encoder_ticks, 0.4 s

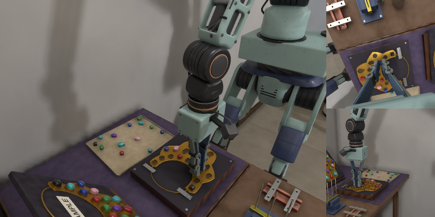R joints -12 49 -12 107 20 26 -104, 497 21 58, 0 0 -100, 100 0 0, 11. Torso joints 352. Base. Camera 843 246 494, -60 -59 -54, -69 72 -3
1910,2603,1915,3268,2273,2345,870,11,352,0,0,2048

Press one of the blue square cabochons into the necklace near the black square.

1916,2627,1924,3259,2275,2330,869,1,351,0,0,2048
